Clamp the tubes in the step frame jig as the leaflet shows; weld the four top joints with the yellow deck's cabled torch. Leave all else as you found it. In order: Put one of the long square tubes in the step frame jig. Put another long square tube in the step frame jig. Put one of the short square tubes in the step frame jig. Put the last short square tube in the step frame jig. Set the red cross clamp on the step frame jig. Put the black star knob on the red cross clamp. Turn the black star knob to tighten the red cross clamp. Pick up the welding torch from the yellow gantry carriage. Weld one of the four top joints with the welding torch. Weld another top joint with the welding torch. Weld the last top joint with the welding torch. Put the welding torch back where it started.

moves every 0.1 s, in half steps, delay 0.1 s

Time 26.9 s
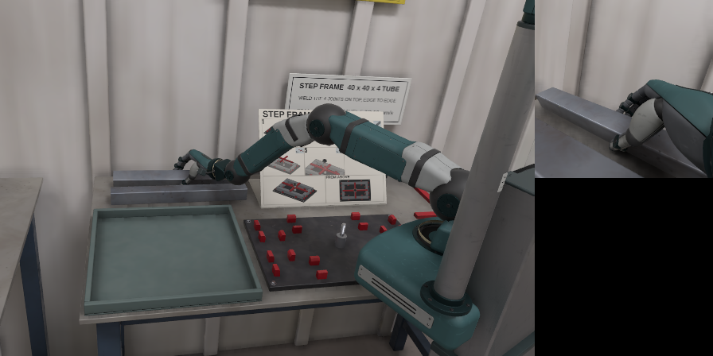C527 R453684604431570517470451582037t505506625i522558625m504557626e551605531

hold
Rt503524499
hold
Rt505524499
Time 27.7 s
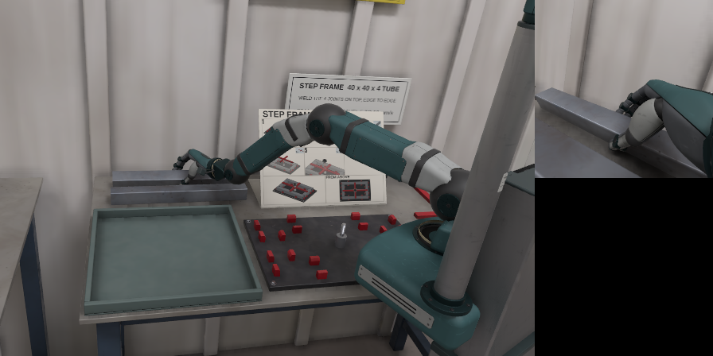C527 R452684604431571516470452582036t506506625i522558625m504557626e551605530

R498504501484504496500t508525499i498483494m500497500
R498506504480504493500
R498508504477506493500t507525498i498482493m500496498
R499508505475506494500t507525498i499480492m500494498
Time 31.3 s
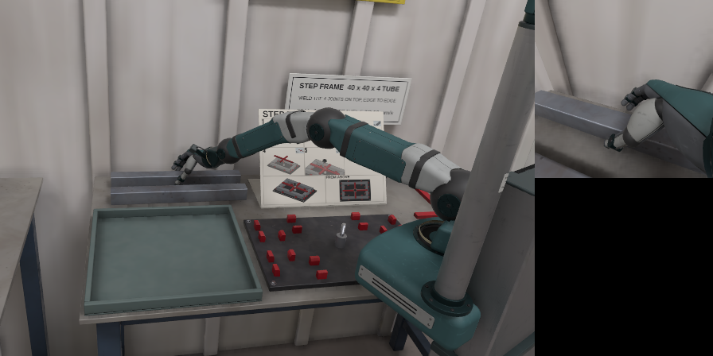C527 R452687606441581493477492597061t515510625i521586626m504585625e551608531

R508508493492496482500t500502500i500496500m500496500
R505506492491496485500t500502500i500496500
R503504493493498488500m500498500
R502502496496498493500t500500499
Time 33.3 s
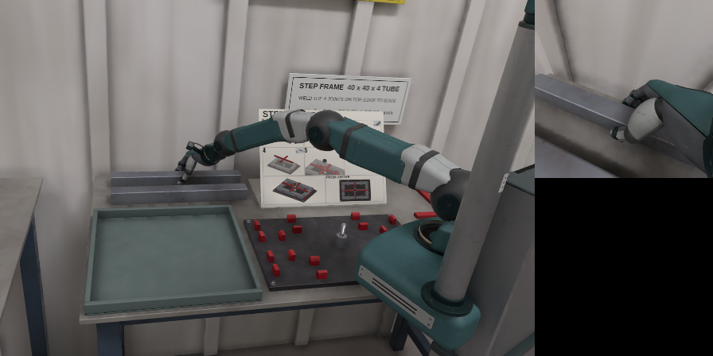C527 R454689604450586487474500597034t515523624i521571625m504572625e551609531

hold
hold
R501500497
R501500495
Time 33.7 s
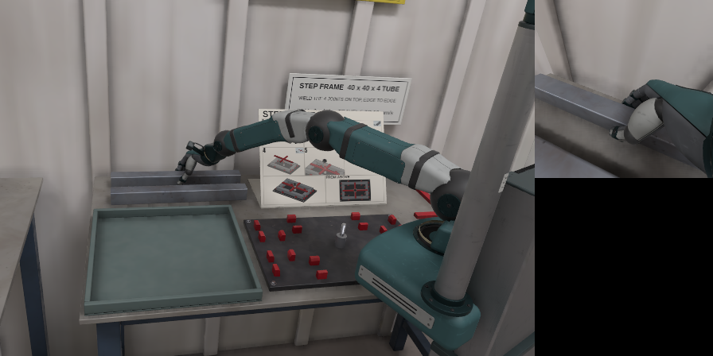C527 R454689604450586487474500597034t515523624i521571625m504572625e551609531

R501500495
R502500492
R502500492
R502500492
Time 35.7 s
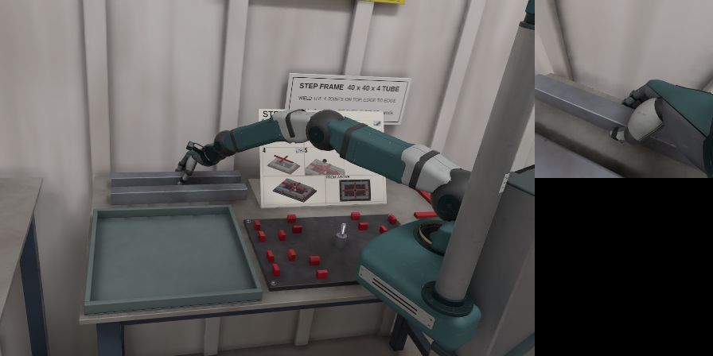C527 R454689604451586487474500597034t515521624i521570625m504570625e551609531

hold
R499500505500500500500
hold
hold
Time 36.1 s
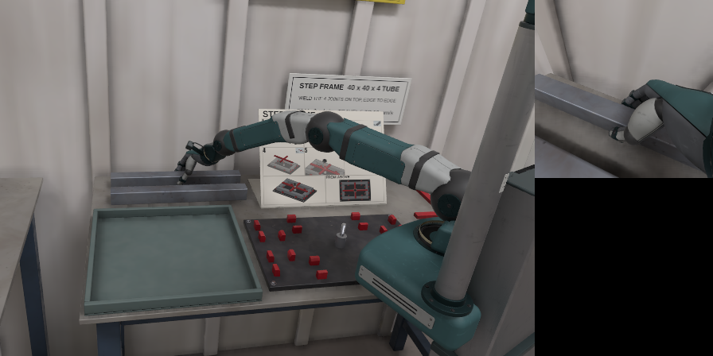C527 R454689604451586487474500597034t515521624i521570625m504570625e551610531

hold
R499498503504498502500
R501496502509496504500
R500494500515492505500
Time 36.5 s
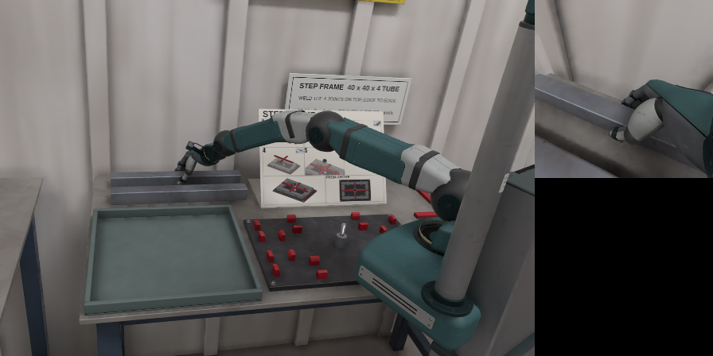C527 R454689604450586489473496596034t516521624i521570625m504570625e551609531

R502492499520490507500
R501490497526490508500
R501490495529488510500
R503490493530490512500
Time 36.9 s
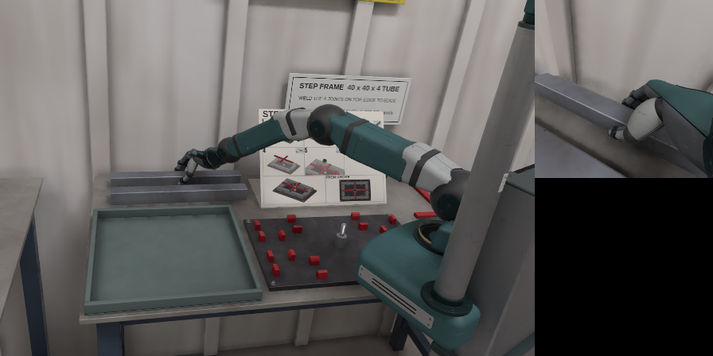C527 R454688604446584498467481592034t518521624i521571626m504570624e551604531

R503490493529490513500
R502490492528492511500
R502490492528492511500
R501490490528494511500t497531490i500480494m500494498
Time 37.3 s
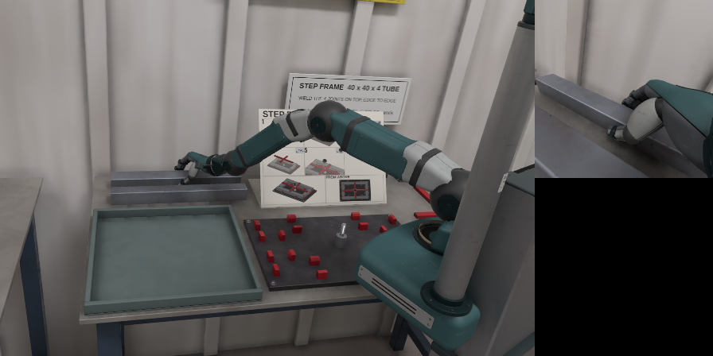C527 R454687603440579511464461585034t519521624i521571626m504569624e551603530

R499490491525494511500
R499488491518496508500
R498486492513498506500t496530491
R499484494
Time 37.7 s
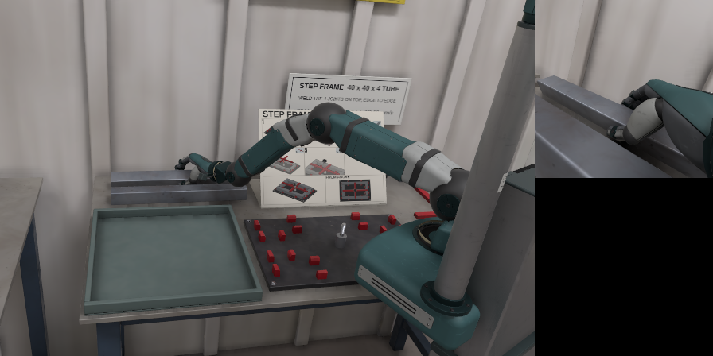C527 R455687603435573520465448578034t517520625i521570625m504568624e551604530

R496482493
R496480493t498532490i499482494m501496499
R498478492
R499478494
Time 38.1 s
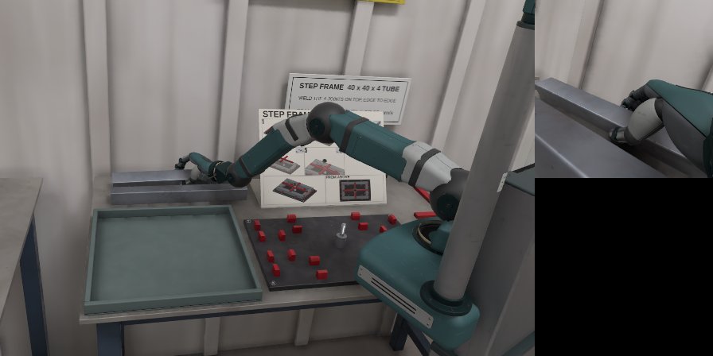C527 R455685603434573520465447578035t511519624i520569625m504569624e551603530

R499476494
R499478494t506532490i500483495
R503470493
Rt508532490
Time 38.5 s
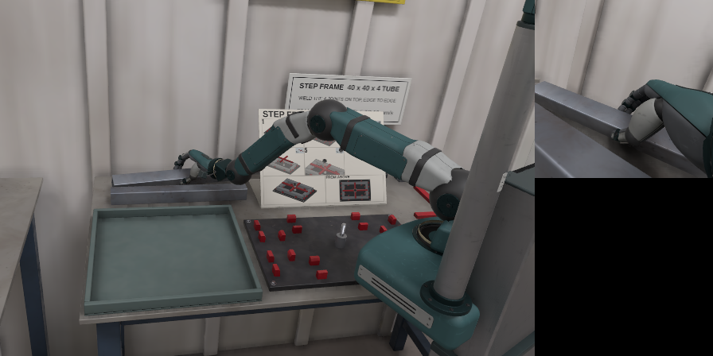C527 R454682602434573520465447577031t511522624i521564624m505571625e551601530

Rt507533490i500484495m500489497
R499518498t502511497i500493498m500491498
Rt499483507i500510504m499504502
Rt499488507i500505504m499501503
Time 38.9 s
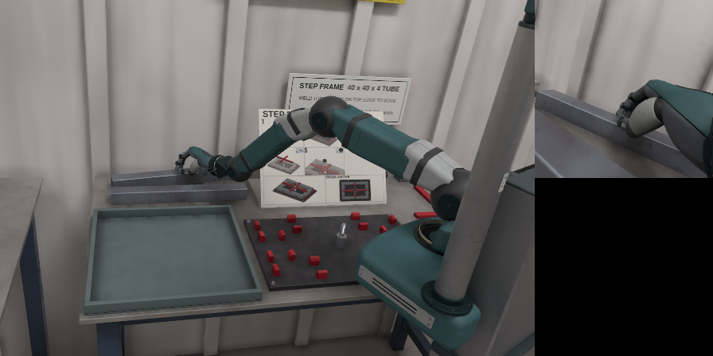C527 R454681602434573520465447577000t515544619i521556623m504560623e551601530

R502500499500500500500t500492505i500503503m500500503
Rt500502502i500497501
R500500500t500505500i500494500m500495500
Rt500506500i500493500m500494500
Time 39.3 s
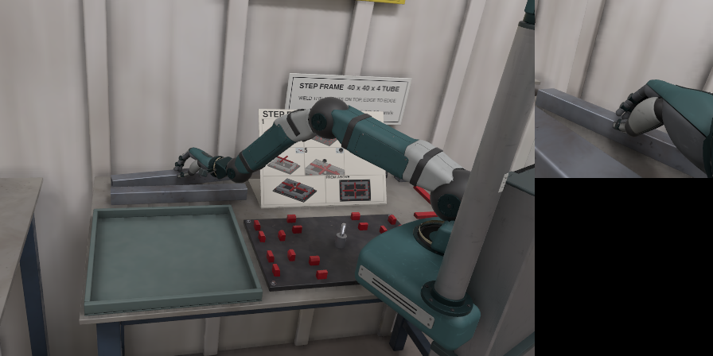C527 R454681602434573520465447577007t515538625i521558626m504560626e551600530

Rt500506500i500493500m500500499
R500492500t500489500i500509499m500508499
R500472500t500475499i500523499m500517499
R501448497495500496500t500475499i500526499m500518500
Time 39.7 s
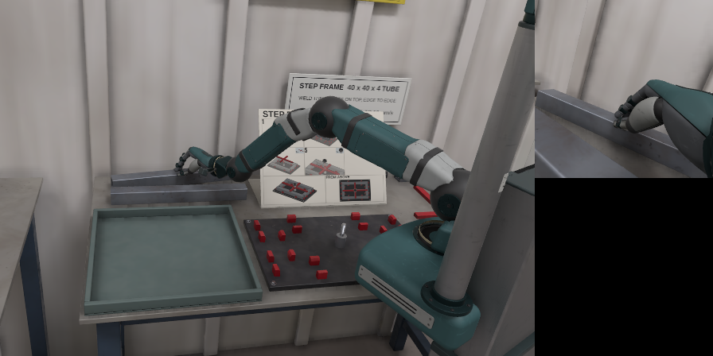C527 R454679602434573520465447577020t515530625i521563626m504567625e552598529

R504434491484502489500t500482500i500518500m500515501
R509430480473502481500
R521440469468502477500t500496500
R537456453471502475500m500501500
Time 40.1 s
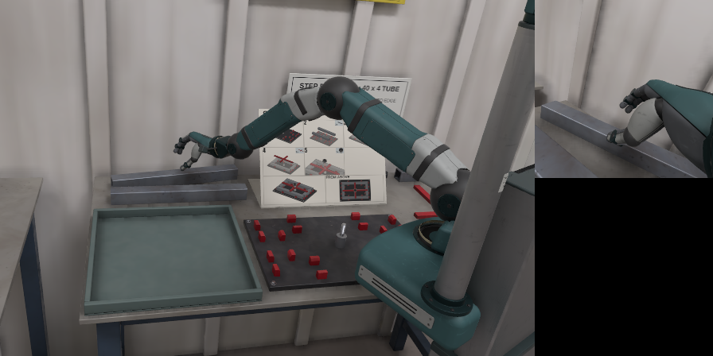C527 R457666598443582508461464585054t515513625i521581626m504581626e555583526

R556472434477500477500
R570484421485496479500
R576492416489494481500
R577498415492494482500
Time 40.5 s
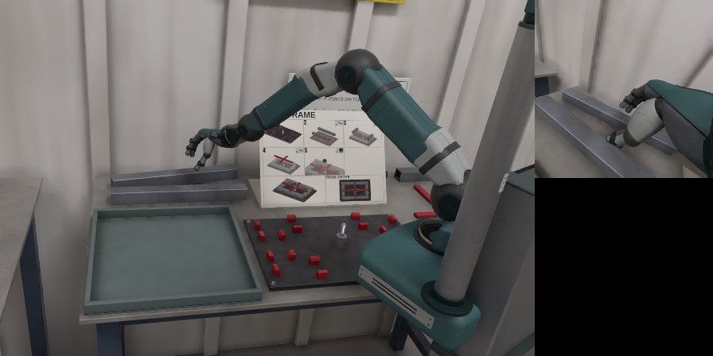C527 R471662582455590497455481587054t515512624i521581626m504581626e562566518

R577500415493494483500
R577500415493494483500
R577500415493492483500
R577500415493492483500
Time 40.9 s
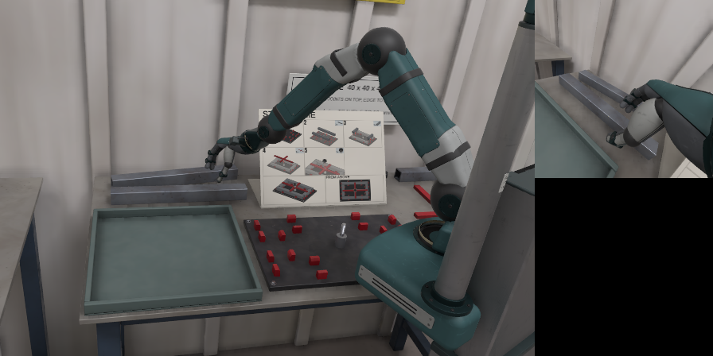C527 R490662563467594490449491586054t515512624i521581626m504581626e571553510

R576500416494492485500
R568500422495492487500
R554502438496494489500
R536502458495496491500
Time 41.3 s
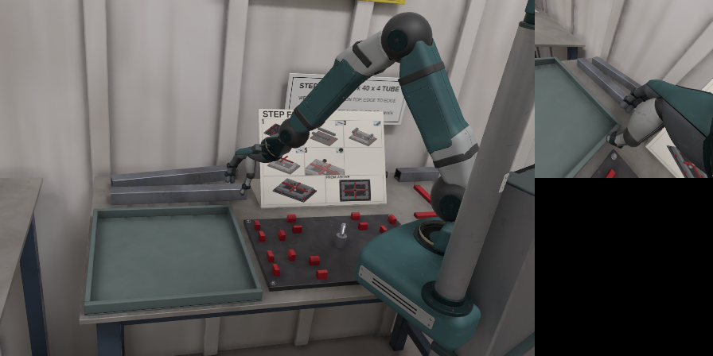C527 R502662550474596486445497584054t515512624i521581626m504581626e579545502

R516502479
R503500493
hold
hold
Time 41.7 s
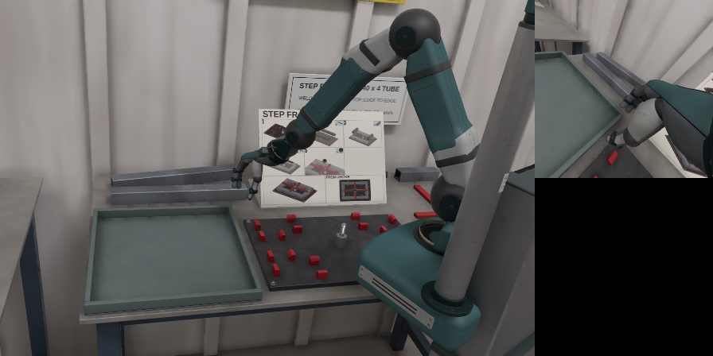C527 R505662547476596485445500583054t515512624i521581626m504581626e580544501

B499500502
B495500509
B489500520
R501498497 B482499535
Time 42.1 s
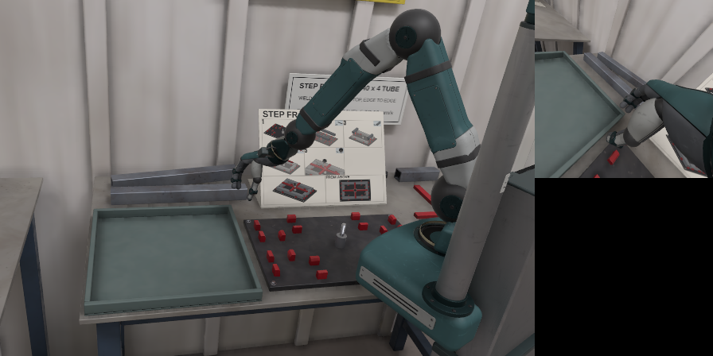C527 R504662544477596484443500582054t515512624i521581626m504581626e581544499

B476499550
R501500497 B470498561
R501500497500498500500 B465497572
B461496580
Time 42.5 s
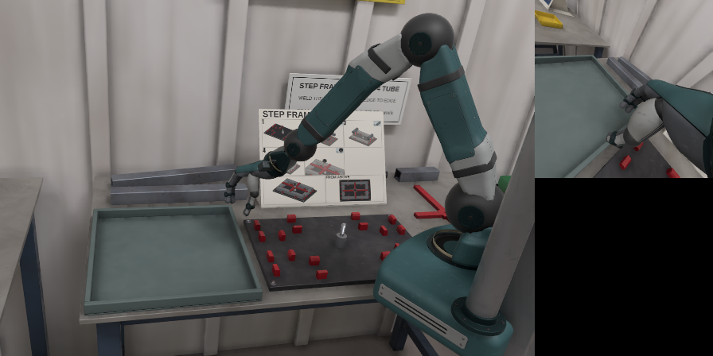C527 R502663516479596481432500573054t515512624i521581626m504581626e584544483

B458496584
R500498500500500500500 B456495586
B454495589
B454495587
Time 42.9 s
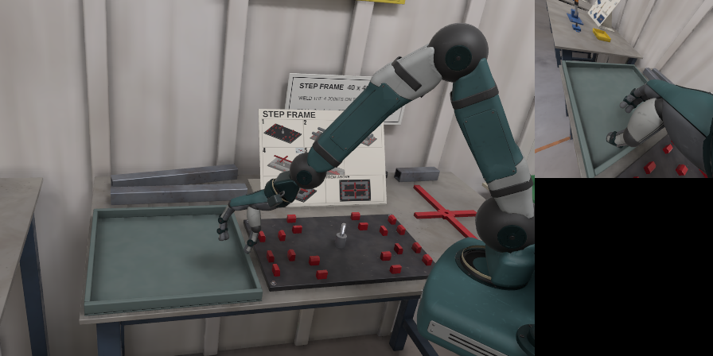C527 R505662473485596477416500555054t515512624i521581626m504581626e593544460

R503500501 B454495583
B456495579
B459495573
B464496563
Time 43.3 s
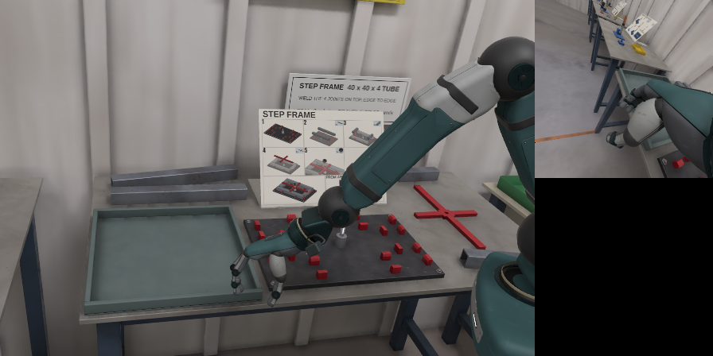C527 R519662431490596474406500534054t515512624i521581626m504581626e607544439

B469496552
R498500504 B474497542
B480497531
B487498520
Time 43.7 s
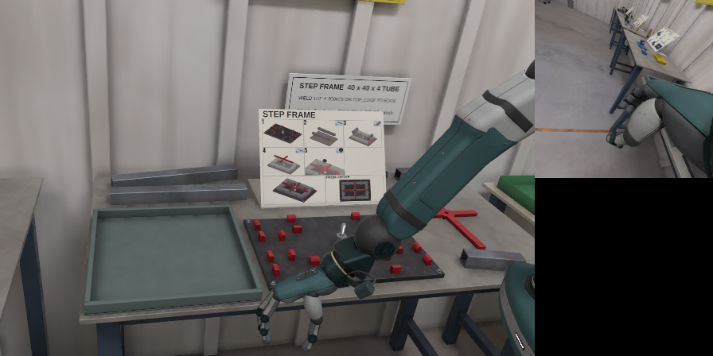C527 R533662408494596473402500520054t515512624i521581626m504581626e618544429

R498502501 B495498509
R497502502 B503498502
B512498500
B522498502
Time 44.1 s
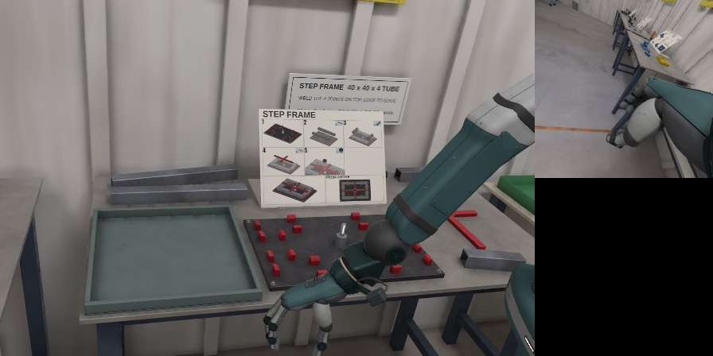C527 R531662410494596473402500521054t515512624i521581626m504581626e617544429

R498502501 B532498504
B541499506
B549499506
B555499504
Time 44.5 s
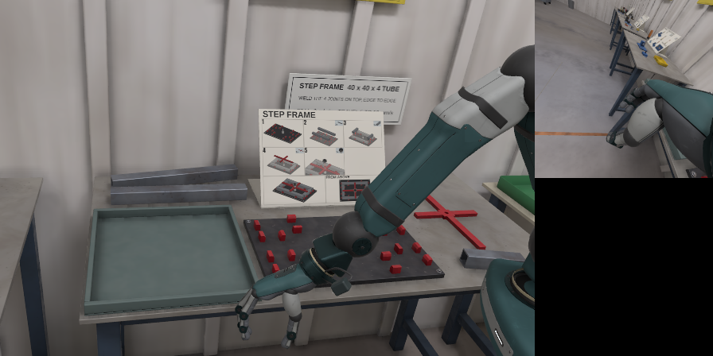C527 R515662414494596473403500523054t515512624i521581626m504581626e602544433

B561500503
B567500502
B570501501
B572501499
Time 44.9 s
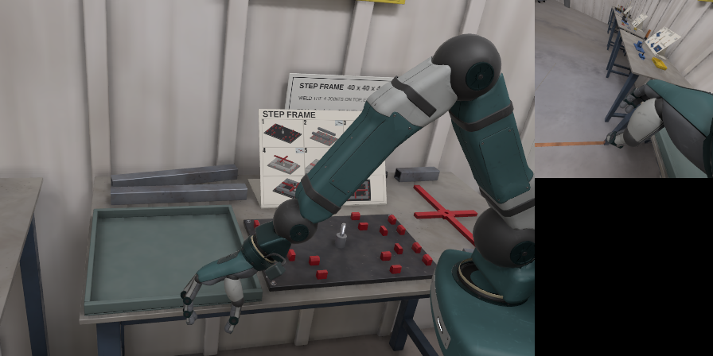C527 R488662422493596473403500524054t515512624i521581626m504581626e575544438

B571501498
B570501496
B567501497
B564501496
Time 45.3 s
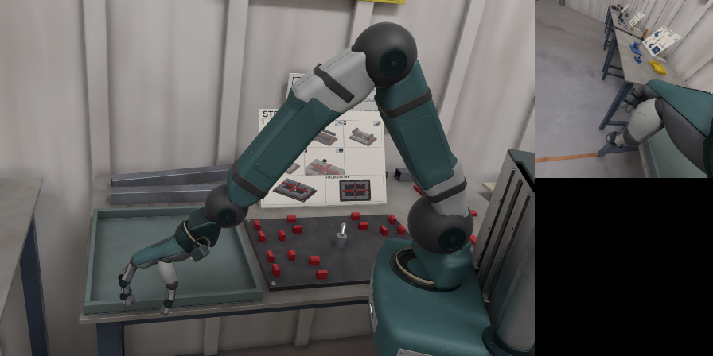C527 R459662429493596473403500525054t515512624i521581626m504581626e546544445

B558501495
B551501495
B543501495
B535501495
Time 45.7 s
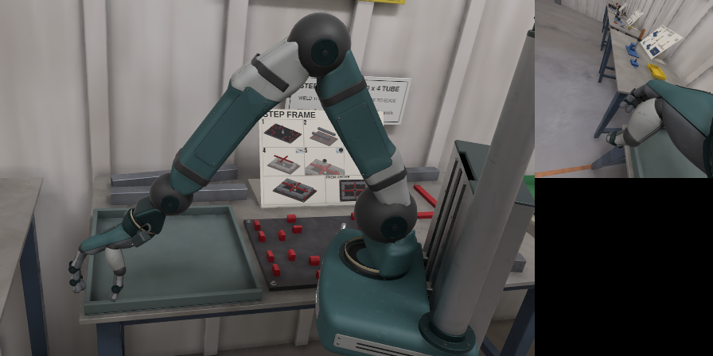C527 R435662436493596473404500527054t515512624i521581626m504581626e525544450

B525501495
B515501496
hold
hold
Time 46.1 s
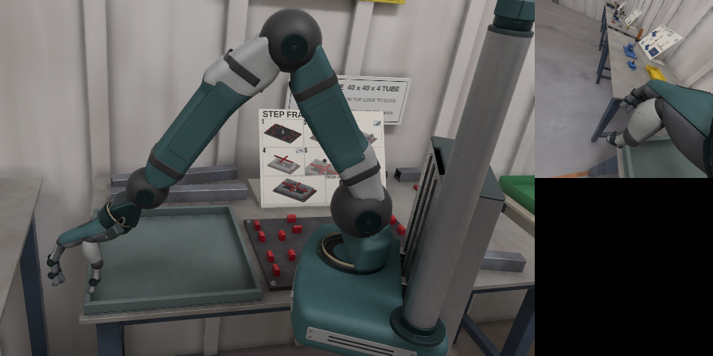C527 R430662438492596473404500527054t515512624i521581626m504581626e517544452

hold
hold
hold
hold
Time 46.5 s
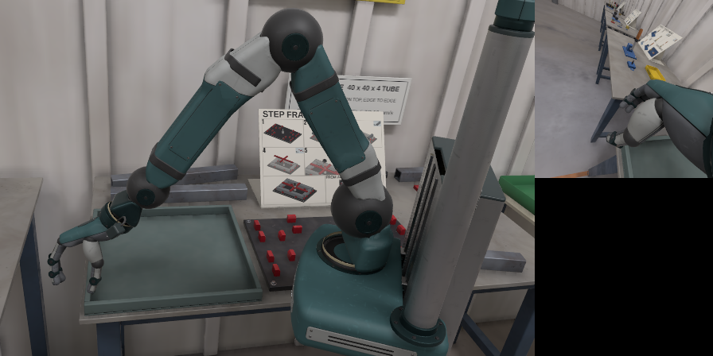C527 R430662438492596473404500527054t515512624i521581626m504581626e518544452

R505500520500504500500 B500500500
R510500545500510500500
R515500572500516500500
R520500593500520500500
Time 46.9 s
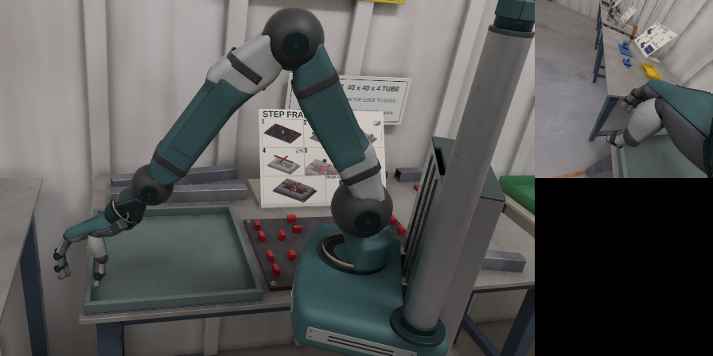C527 R432662446491596474406500534054t515512624i521581626m504581626e519543454

R523498605500524500500
R526500610500524500500
R525500613500526500500
R525500613500526500500
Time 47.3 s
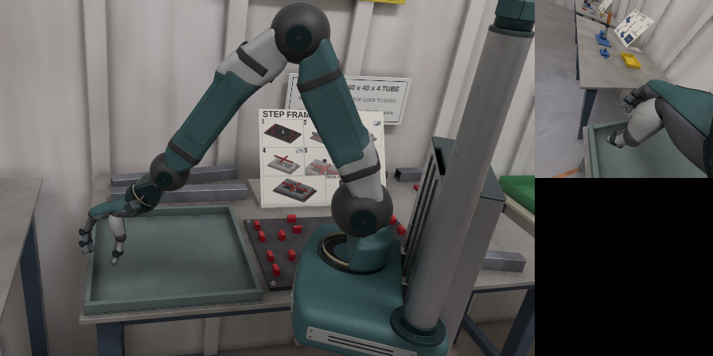C527 R437662471485596476414500552054t515512624i521581626m504581626e522542461

R524500616502526499500
R526500615502526499500
R526500615502526499500
R526500615502526499500
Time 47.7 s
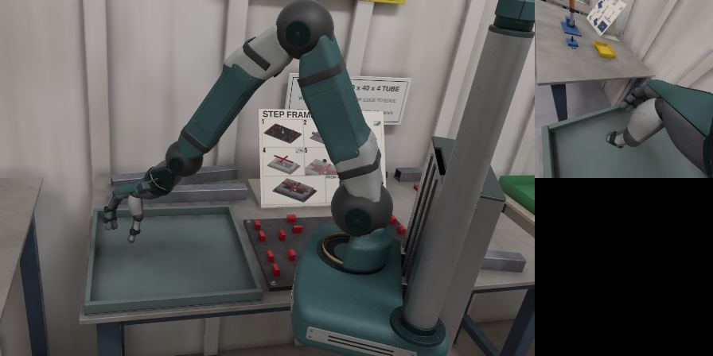C527 R441662490482596478424500565054t515512624i521581626m504581626e524542468

R524500616502526499500
R527500616500524500500
R527500616503524501500
R526500615503524501500
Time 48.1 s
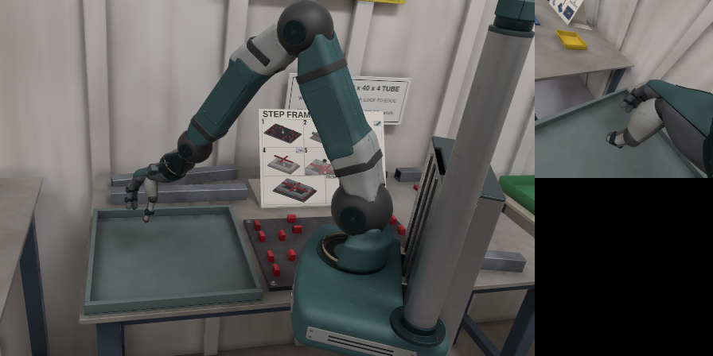C527 R445662513479596482436500577054t515512624i521581626m504581626e524543476

R526500615500524500500
R528500614500522500500
R528500614502522499500
R528500614502520499500
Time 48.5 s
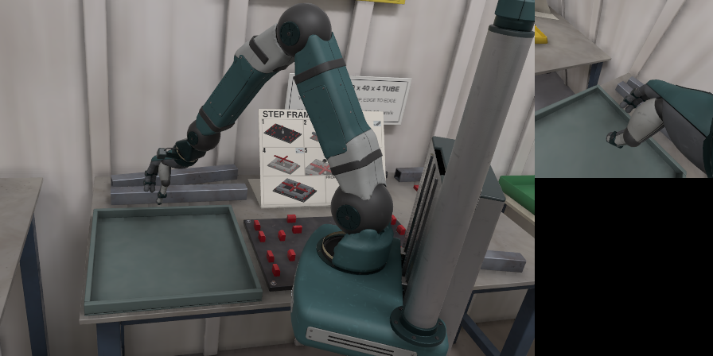C527 R450662536476596485449500586054t515512624i521581626m504581626e525546484

R528500614502520499500
R528500614501520502500
R528500614501518502500
R527500612500518500500
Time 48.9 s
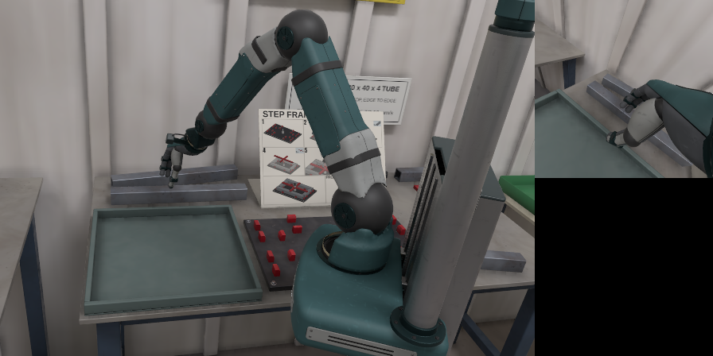C527 R455662562474596489463500593054t515512624i521581626m504581626e525550494

R527500607500516500500
R525500601502514499500
R522500584503512501500
R516500563503508501500
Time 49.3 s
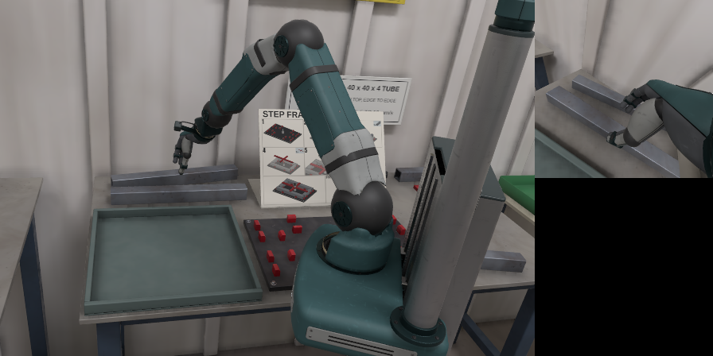C527 R459662581473596492473500596054t515512624i521581626m504581626e525556503

R510498533
R507500512500502500500
hold
R500500500
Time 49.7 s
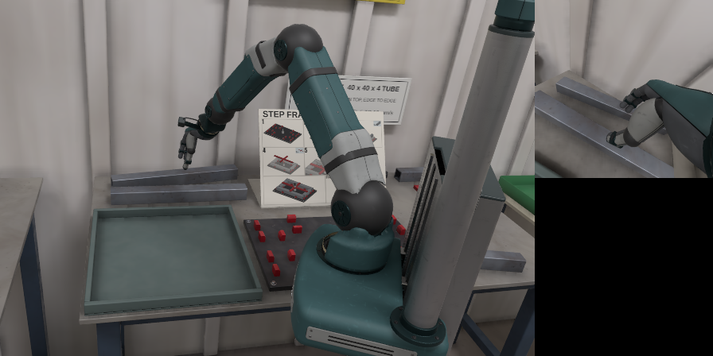C527 R460662584473596492474500597054t515512624i521581626m504581626e525558505

R499502498t500501500m500499500
R498516497
R496536493
R494558490501498502500
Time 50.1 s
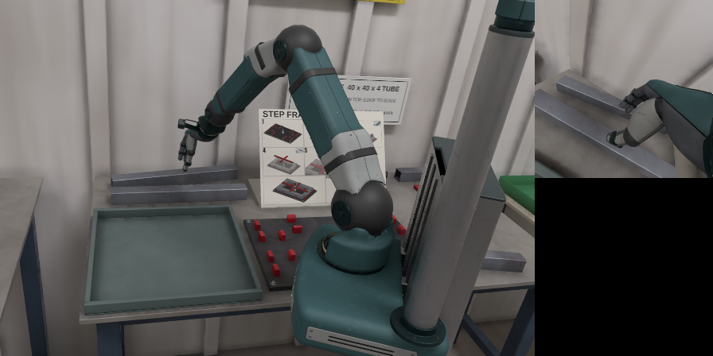C527 R460666583473596492474500596053t515513624i521581626m504581626e524559506

R493570488
R495572491
R498566497
R500552500
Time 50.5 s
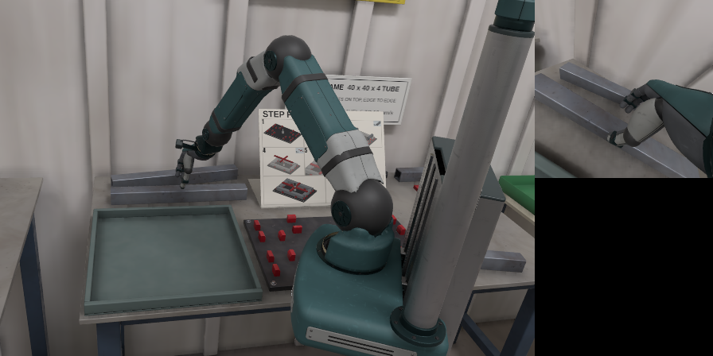C527 R459680581473596492473500596053t515513624i521581626m504581626e520566510

R500540500
R500534500
R500530500
R502518499
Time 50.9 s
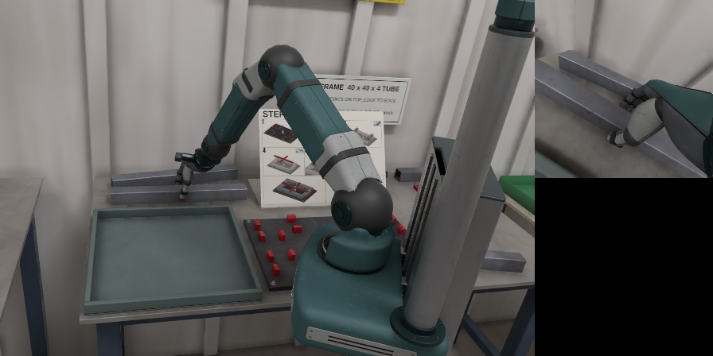C527 R458688581472596492473500596053t515513624i521581626m504581626e518571513

hold
hold
hold
Rt500505500i500495500m500494500
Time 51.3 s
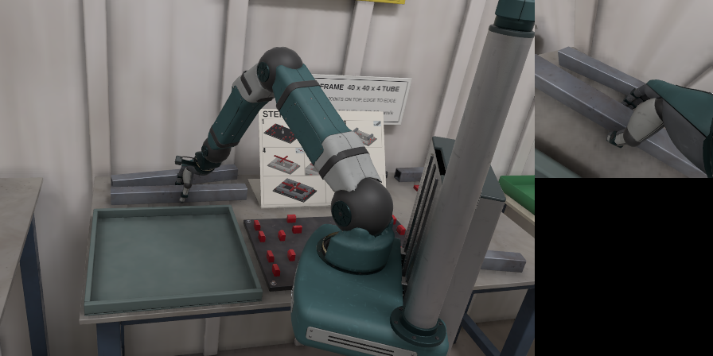C527 R459689581472596493473500596053t515513624i521581626m504581626e518572513

R500502500499500498500
Rt500505500i500495500m500494500
Rt500504500i500494500m500494500
Rt500504500i500494500m500494500
